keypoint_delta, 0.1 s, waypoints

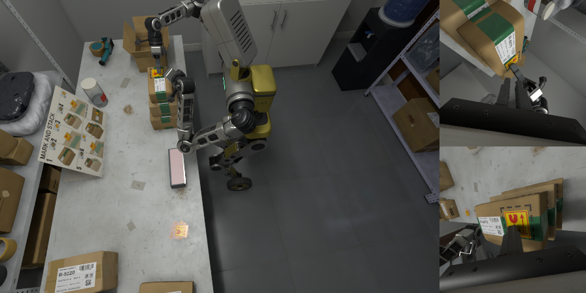R -287 842 884, 1 86 -51, -19 50 84, 0. L -221 785 795, -52 46 72, -60 -80 8, 13. Base. Camera 1138, 3 88 47, 100 -3 0

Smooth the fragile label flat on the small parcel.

R500481499499501501499501501 L503496486498500499498500499 B500500500
